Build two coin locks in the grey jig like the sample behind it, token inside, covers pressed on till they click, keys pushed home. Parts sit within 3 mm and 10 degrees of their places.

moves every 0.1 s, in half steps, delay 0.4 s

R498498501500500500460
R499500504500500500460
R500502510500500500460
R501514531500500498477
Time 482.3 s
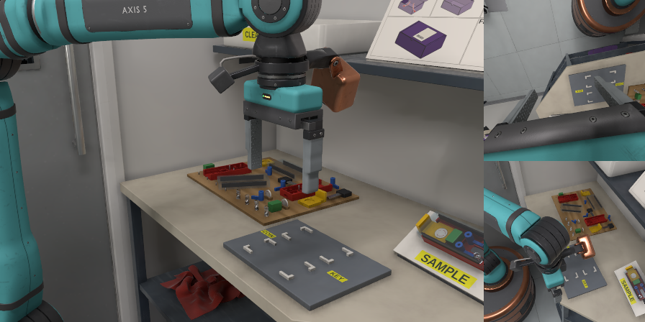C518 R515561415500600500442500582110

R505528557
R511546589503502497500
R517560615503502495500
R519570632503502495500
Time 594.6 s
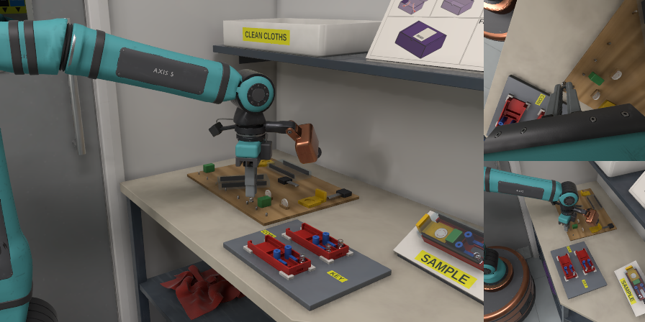C518 R508605506499600501519499598009

R536496352
R534498362
R530502380
R522504411
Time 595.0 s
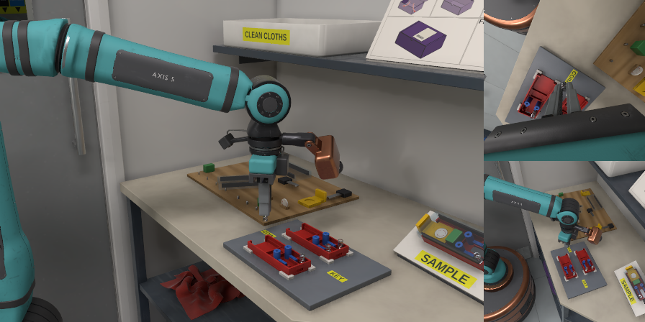C518 R514605480499600501519499598009

R514502444
R505500472
hold
R499498498
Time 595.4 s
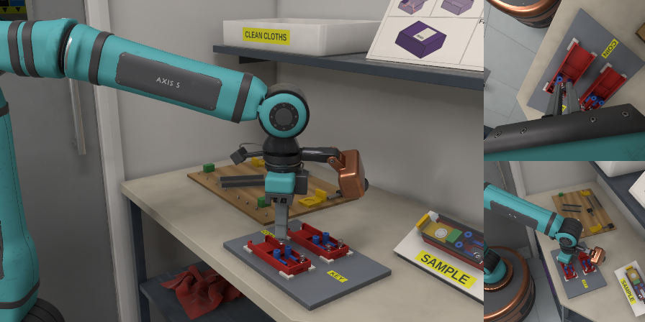C518 R521605456499600501519499598009

hold
hold
hold
hold
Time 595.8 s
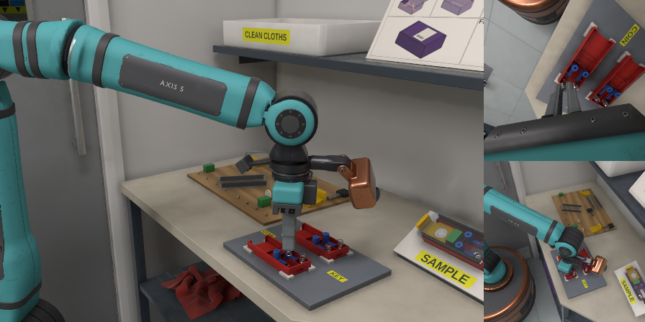C518 R522606451500600500519500598009

R496498501
R495498503
hold
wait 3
R498502500
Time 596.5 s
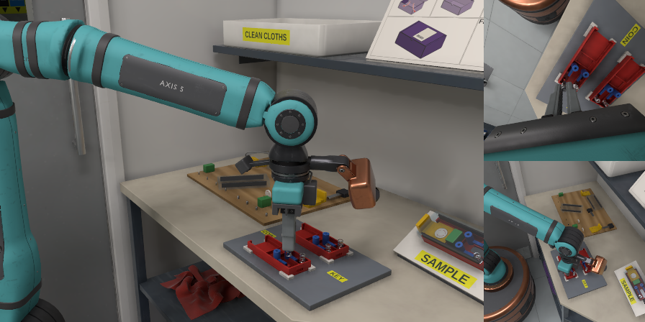C518 R522606451500600500519500598009

R498506500500500498500
R498510500
R498508501
R498508501
R498510501
R498510500
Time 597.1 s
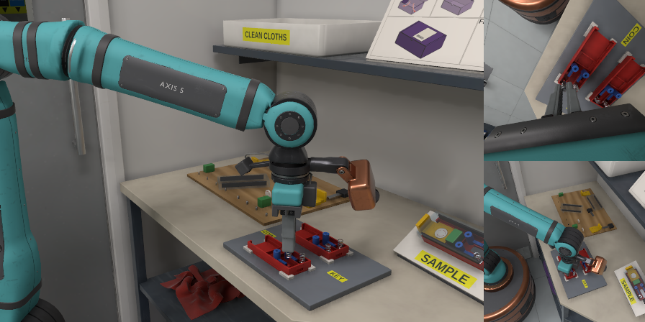C518 R522607451500600500519500598009

R498510500
R498510500
R498510501
R498510501
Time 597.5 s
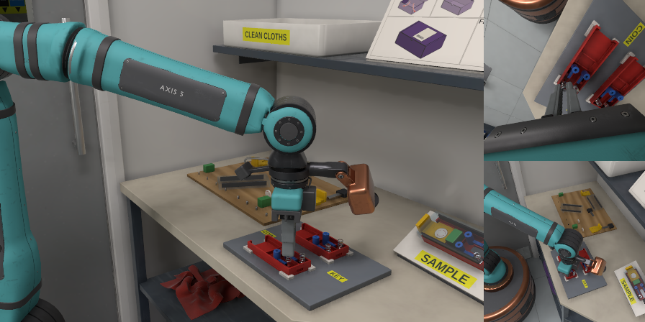C518 R522609451500600500519500598009

R498510501
R498510500
R498508500
R498504500
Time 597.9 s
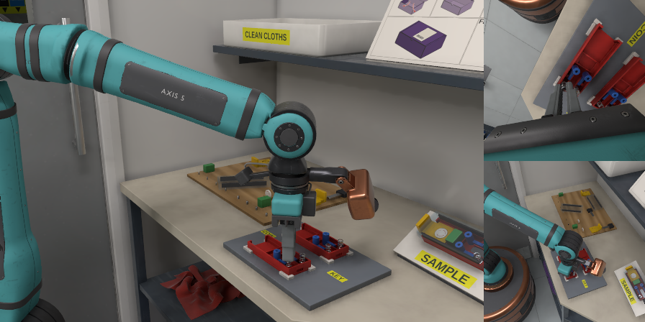C518 R522612451500600500519500598009

hold
hold
R498498501
hold
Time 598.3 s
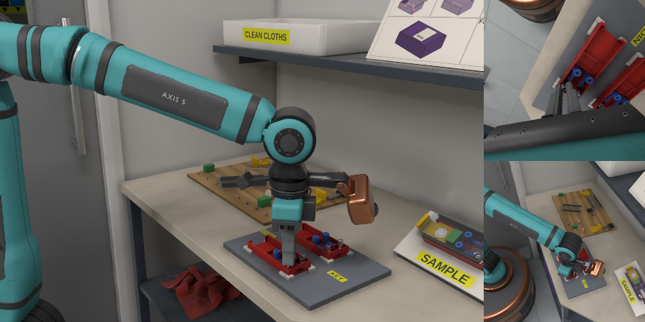C518 R522614451500600500519500598009

R498498501500500500506
hold
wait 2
R496496499
R496490499
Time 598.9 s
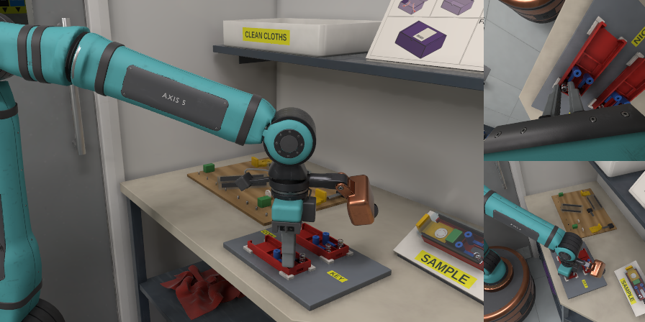C518 R522614451500600500519500598015

R498482501
R497472503
R498470510500504500500
R495478530500510500500
R492488556500516500526
R488496590500526500500
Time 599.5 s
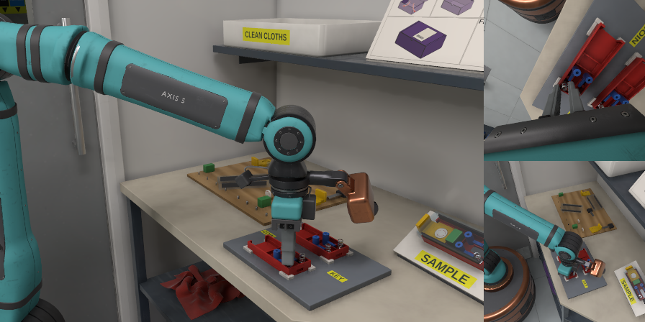C518 R522611451500600500519500598015

R484498616500534500500
R482500632500538500500
R483500638500540500500
R484500638500540500500
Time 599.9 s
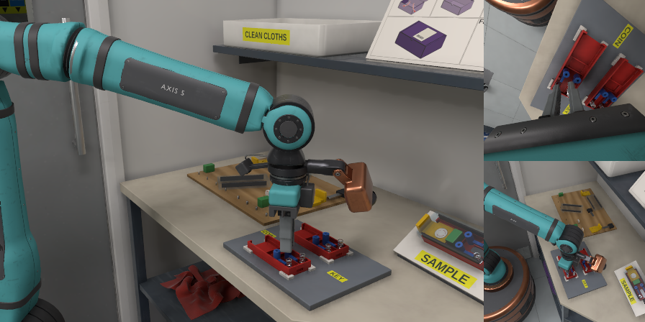C518 R521609460500600500528500596015

R484500640502542500500
R484500640502542500500
R482502640502542500500
R483502638502540500500
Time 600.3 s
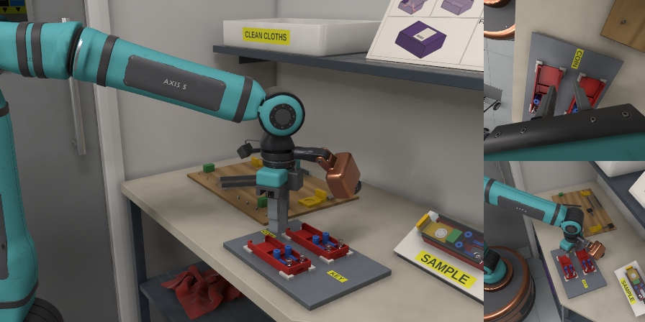C518 R519609484500600499551501586041

R483502636502540499500
R486504622502536499500
R487506602502530500500
R492508568502520500500
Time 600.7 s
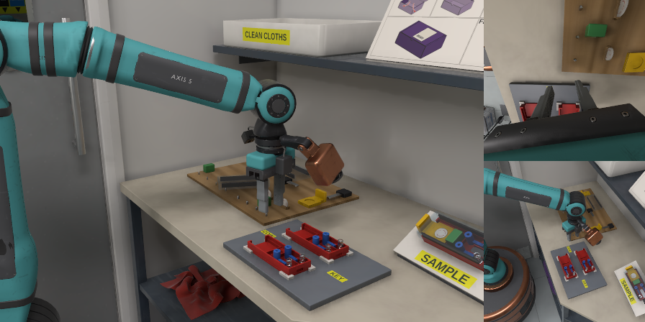C518 R516610509500600499571501570041

R495504538502512500500
hold
R499498506
hold
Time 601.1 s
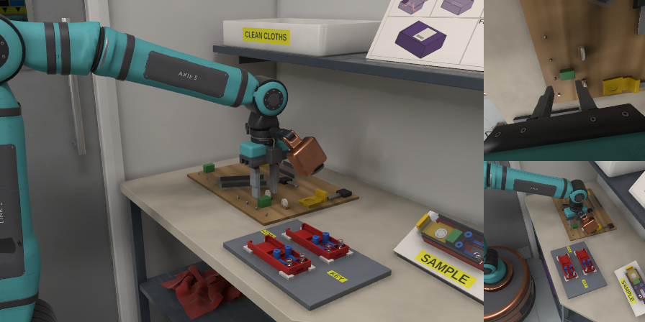C518 R514611529500600500584500555041

hold
hold
hold
hold
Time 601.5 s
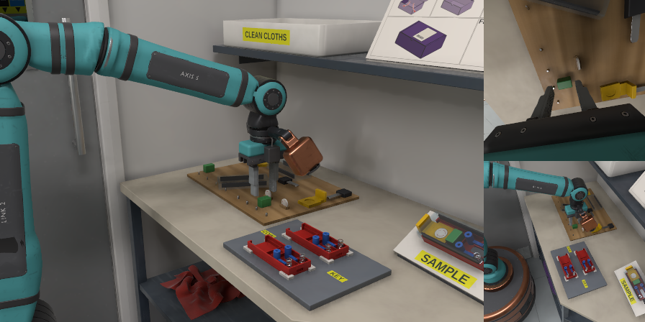C518 R514611531500600500585500553041

R499498498
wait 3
R500498498500498500500
hold
R500498498500496500500
hold
hold
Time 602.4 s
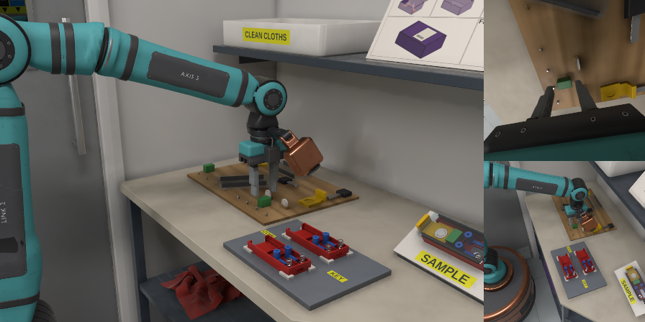C518 R514612531500600500585500553041

hold
hold
hold
hold
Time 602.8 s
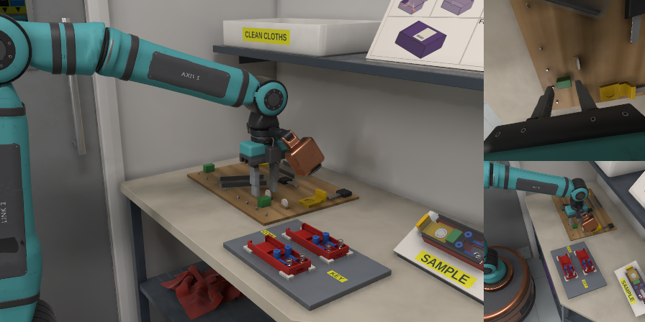C518 R514612530500600500584500554041

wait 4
R498498500500502500500
R498498500500504500500
hold
hold
hold
R498502500500498500500
R498506500
R498510500
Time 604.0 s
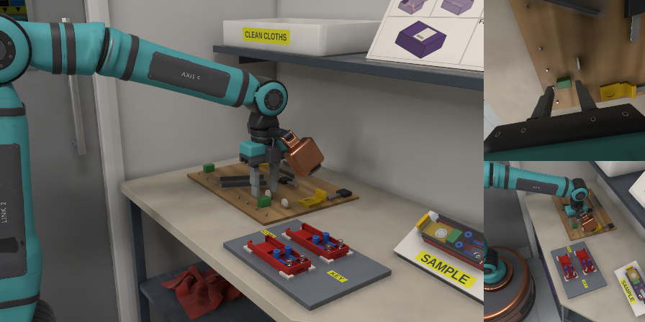C518 R514612530500600500585500553041

R498514500500498500500
R498514500
R498514500
R498508500
R498504500
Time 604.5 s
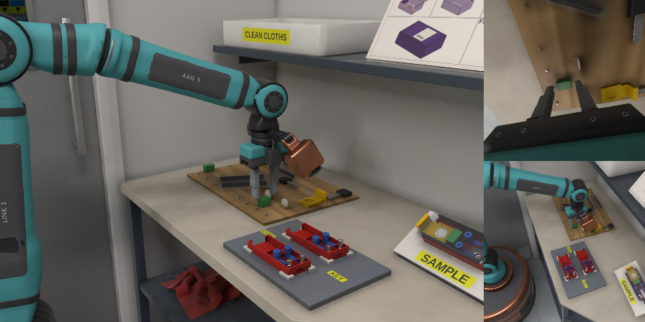C518 R514614530500600500584500554041

hold
R500498500500500498483
hold
R498498500
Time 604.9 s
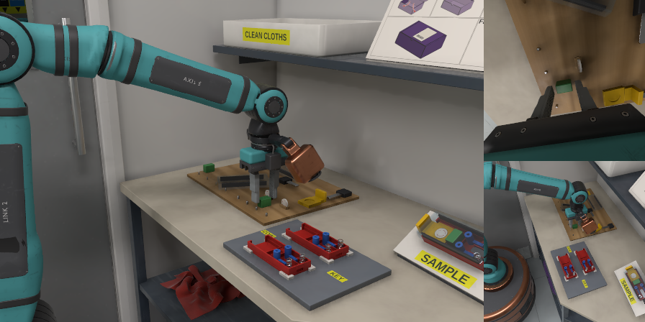C518 R514616530500600500584500554041

hold
hold
R498498500500500500495
hold
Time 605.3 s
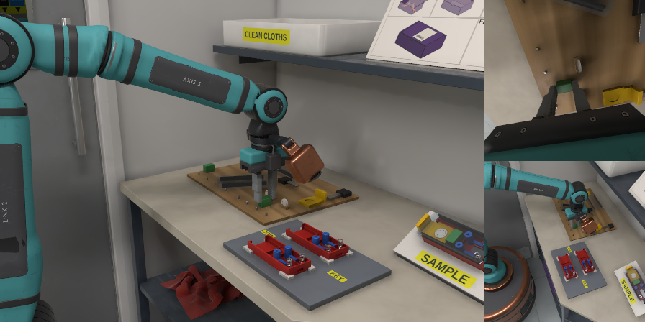C518 R514616530500600500584500554029

hold
R498490500
R498480500
R499460498
R501448496
R507452481498500500500
R515468463497500497500
R530482429498500493500
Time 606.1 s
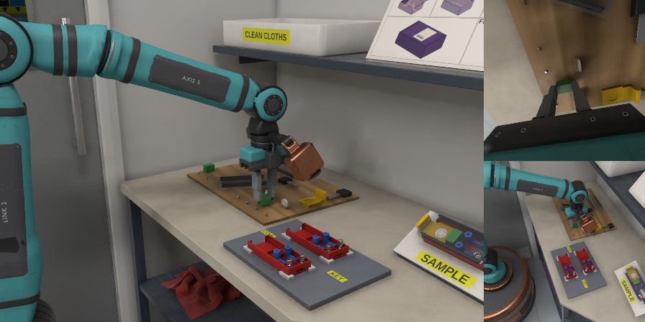C518 R514613530500600500584500554029

R543488399496498491500
R553490375495498488500
R558490364493498488500
R559490360493500486500
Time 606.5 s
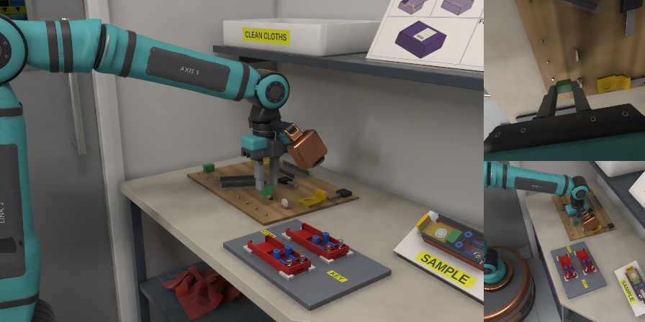C518 R517607524502600499584499554029

R559492362493500486500
R553496375493498488500
R544500396492498490500
R530500429
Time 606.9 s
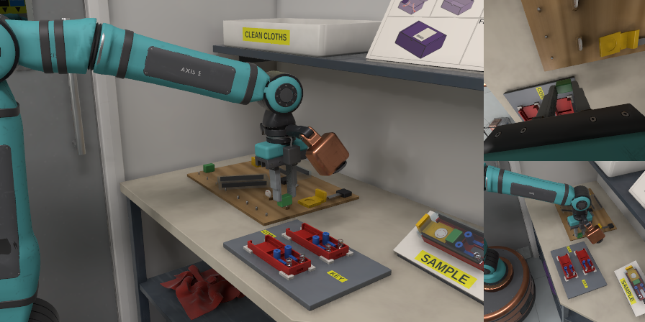C518 R527605501508600497583495555029

R516500461
R506498485499500498500
hold
R498498500
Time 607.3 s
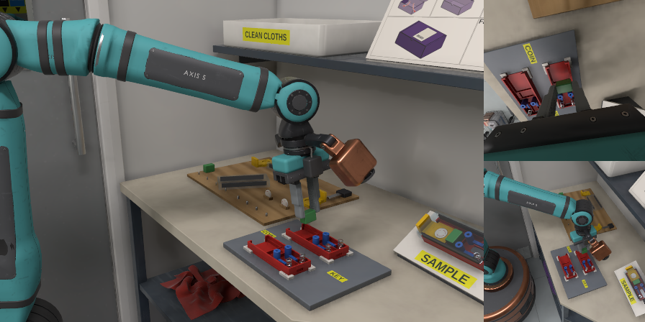C518 R536605481514599493582492556029

hold
hold
R496502499500502500500
R496506499
R498514500
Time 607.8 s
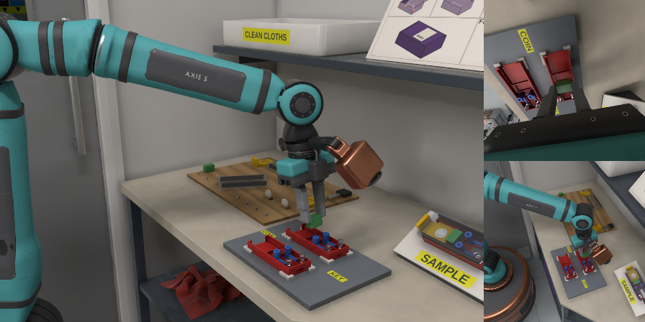C518 R537605479515599493582491556029

R498520500
R498522500
R498520500
R498516501
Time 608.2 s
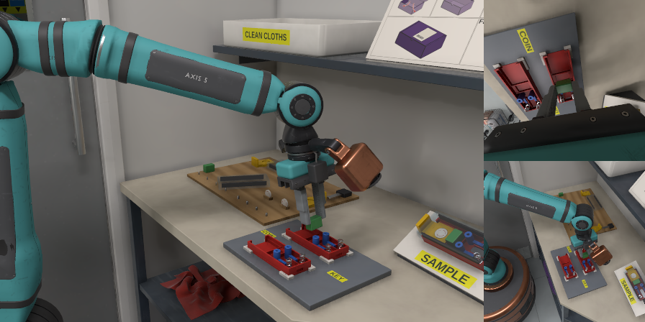C518 R537607479515599493583491556029

R498512501
R498506501
R495502503
R494502501
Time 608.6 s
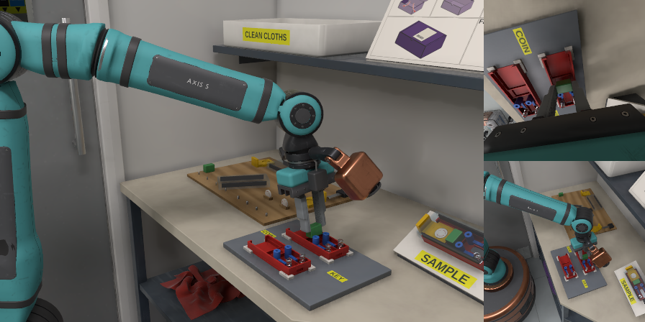C518 R537611479515599493583491556029

R494502499501500502500
R499502498504500509500
R500502500508502516500
R502504499509502521500
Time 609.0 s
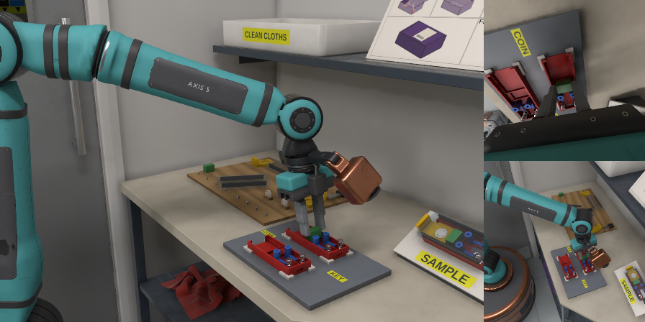C518 R536612479515599493583491556029

R502504499511500521500
R500502498506500516500
hold
R498498501
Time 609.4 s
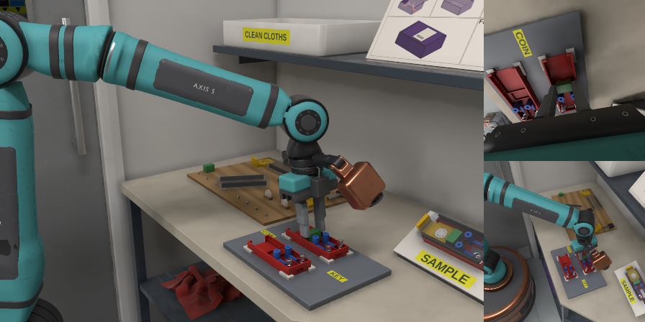C518 R537613479507600497583496555029

hold
hold
R498498500500500500510
R498498500500500498506
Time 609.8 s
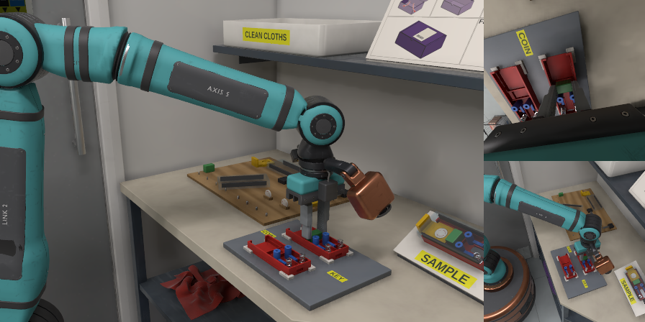C518 R537614479500600500584500555029

hold
hold
R498496501500500500500
R498490501
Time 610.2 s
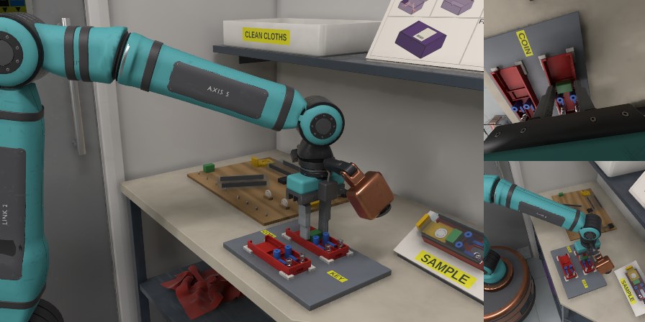C518 R537614479500600500584500555035

R498482501
R495474503
R491472510
R480480532502500500500
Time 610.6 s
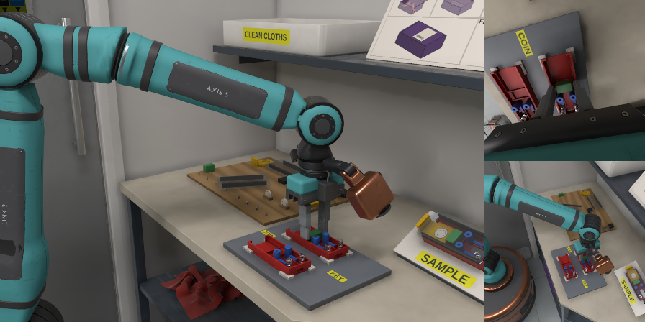C518 R537614479500600500584500555035

R467488558501500502507
R451494589503500503500
R437498612503500503500
R429498629506502501500
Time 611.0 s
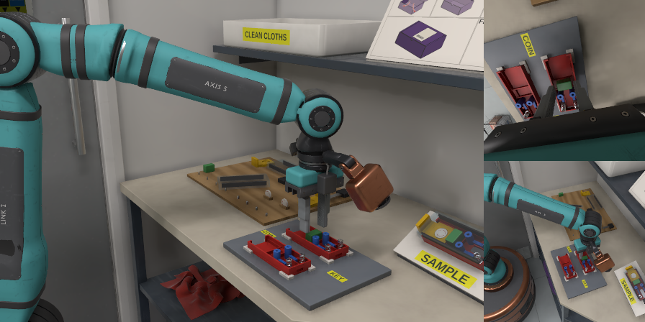C518 R536610481500600500584500555035

R425498636505502503500
R425498638507502504500
R425498638507500504500
R425498638507500504500
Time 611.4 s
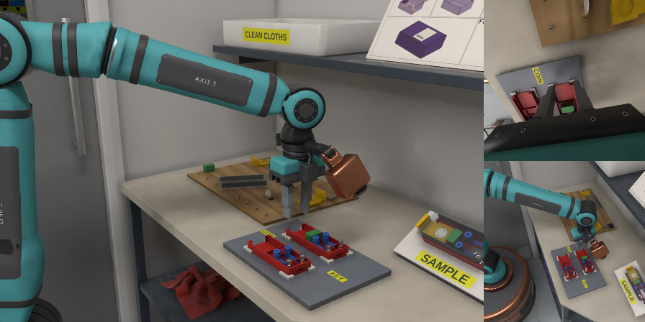C518 R526610499499600502584500555035

R425498638507500504500
R424498640
R425498638507502504500
R425498638
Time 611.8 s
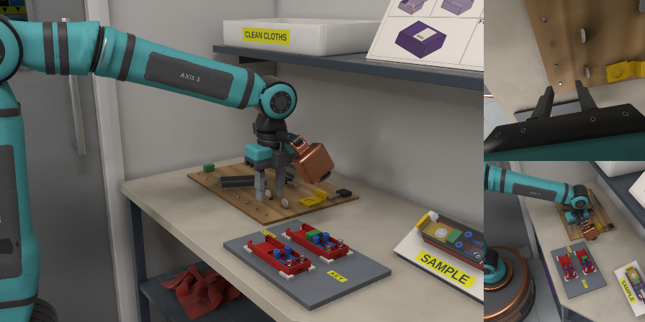C518 R513610524497600505584500554042

R427498639507502504500
R427498639507500504500
R425498638507500504500
R425498636507500504500
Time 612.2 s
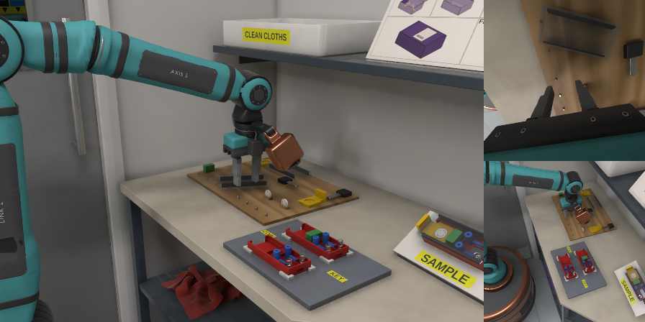C518 R500610549495600508585500553042

R428500635507500504500
R435502620507500504500
R447506600505500503500
R463506567
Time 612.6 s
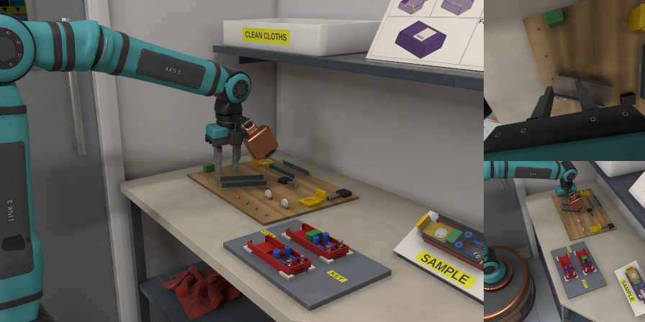C518 R487610574493599511585500553042

R480504538503502503500
R492500515
R497498503
hold
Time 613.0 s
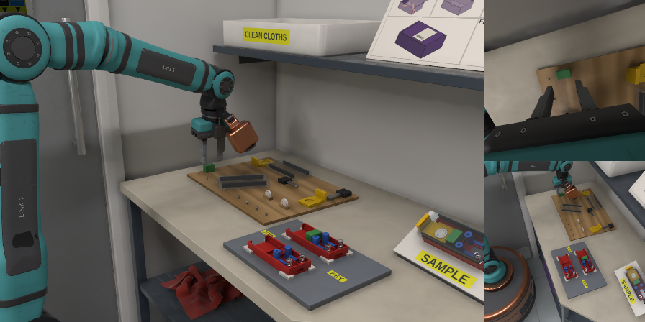C518 R477611594492599514585500553042

hold
hold
hold
hold
R500498498
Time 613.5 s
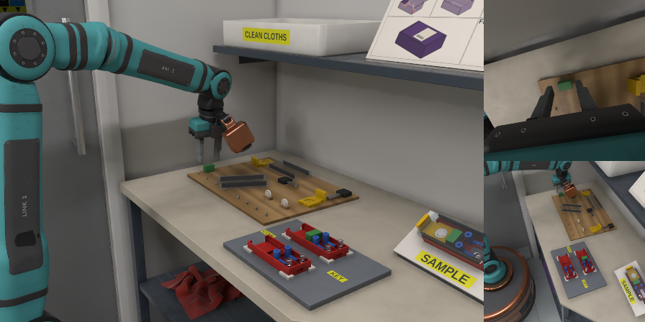C518 R476611596491598515585500552042

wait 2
R501500496500496500500
R501504496500492500500
R501510496
R500514498
R499514498
R498512500
R498508500
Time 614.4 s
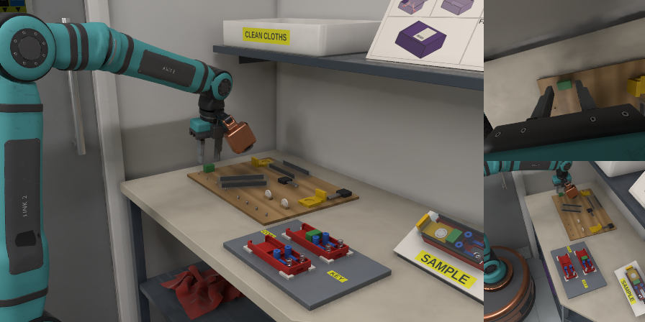C518 R476612595490598514583500555042

hold
R500500498
R500498498500500500482
hold
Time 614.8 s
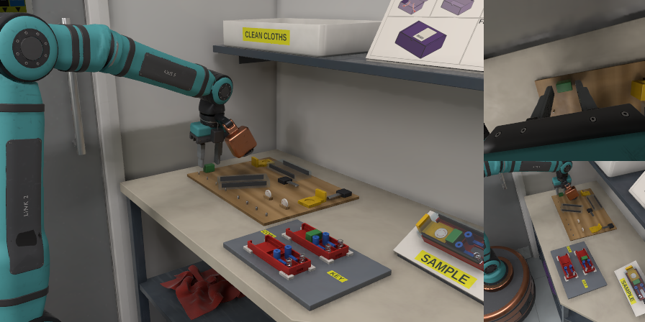C518 R476615595490598514583500555042

hold
hold
hold
hold
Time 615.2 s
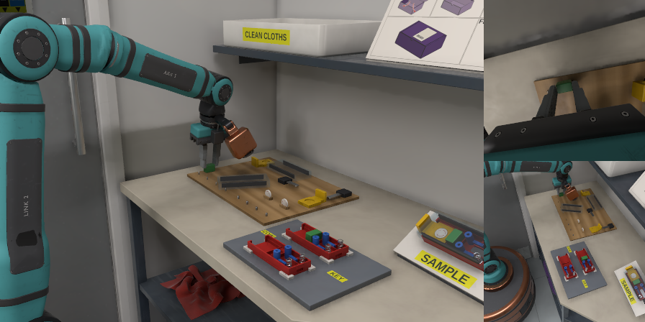C518 R476615595490599514583500555029

R499488498
R499478498
R499460498
R499450494
R505456481500500498500
R512470460
R522484427499500498500
